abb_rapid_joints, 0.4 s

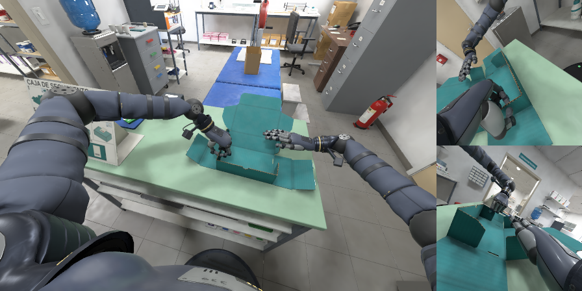R joints 59 35 -68 59 141 -67 -84, 584 -113 30, -10 56 -82, 13 82 55, 30, tips 56 104 74, 27 143 97, 4 154 102, -18 145 98, -40 123 85. L joints 92 45 -109 96 123 -48 -54, 491 120 40, -7 -1 -100, -2 100 -1, 0, tips 17 -36 106, 19 -50 107, 6 -45 62, -10 -43 56, -22 -42 50. Torso joints 687. Base. Head 16 49. Camera 125 22 536, 64 19 -75, 28 -96 0
T_ROB_R: MoveAbsJ [59.5,35.3,-68.4,58.9,141.1,-67.2,-83.9], vmax, fine, tool0;
T_ROB_R: g_MoveTo 29.5;
T_ROB_R: Set_thumb [55.6,104.0,74.3];
T_ROB_R: Set_index [27.0,143.5,96.7];
T_ROB_R: Set_middle [4.5,153.6,102.1];
T_ROB_R: Set_ring [-17.7,145.1,97.7];
T_ROB_R: Set_little [-39.8,122.7,85.1];
T_ROB_L: MoveAbsJ [91.8,45.0,-109.2,96.3,123.4,-47.7,-54.3], vmax, fine, tool0;
T_ROB_L: g_MoveTo 0.0;
T_ROB_L: Set_thumb [17.3,-36.3,105.8];
T_ROB_L: Set_index [19.4,-50.4,107.0];
T_ROB_L: Set_middle [6.5,-45.3,62.4];
T_ROB_L: Set_ring [-10.0,-43.1,55.8];
T_ROB_L: Set_little [-21.8,-41.6,50.5];
Set_torso [687.3];
Set_base [0.0,0.0,0.0];
Set_head [16.4,48.5];

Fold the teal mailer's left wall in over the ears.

T_ROB_R: MoveAbsJ [56.9,37.3,-67.9,63.0,140.5,-65.2,-84.1], vmax, fine, tool0;
T_ROB_R: g_MoveTo 29.8;
T_ROB_R: Set_thumb [55.6,104.4,74.4];
T_ROB_R: Set_index [27.1,143.5,96.7];
T_ROB_R: Set_middle [4.4,153.7,102.0];
T_ROB_R: Set_ring [-17.6,145.2,97.9];
T_ROB_R: Set_little [-39.4,122.1,85.5];
T_ROB_L: MoveAbsJ [91.6,44.9,-109.4,96.3,123.2,-47.6,-54.3], vmax, fine, tool0;
T_ROB_L: Set_thumb [18.3,-46.3,101.8];
T_ROB_L: Set_index [21.4,-40.4,99.0];
T_ROB_L: Set_middle [6.5,-45.3,62.3];
T_ROB_L: Set_ring [-10.2,-43.4,55.7];
T_ROB_L: Set_little [-21.1,-40.8,51.0];
